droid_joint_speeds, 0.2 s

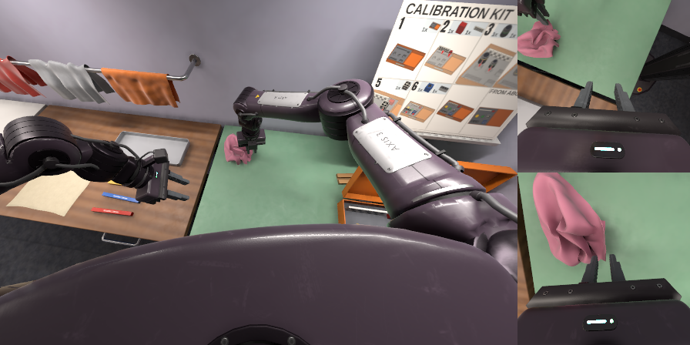R joints 82 0 -116 50 -62 6 142, 578 -19 66, 7 0 -100, 5 -100 0, 21. L joints 98 84 -105 136 -63 10 57, 336 196 236, 3 -44 -90, -100 -7 0, 40. Torso joints 801. Base. Head -6 62. Camera 121 -4 713, 47 -5 -88, -10 -99 0

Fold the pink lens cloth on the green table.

[-0.18, -0.18, -0.08, -0.40, 0.07, 0.10, -0.15, 0.81, 0.00, 0.00, 0.00, 0.00, 0.00, 0.00, 0.00, 0.63, 0.000, 0.000, 0.000, 0.00, 0.00, 0.00]
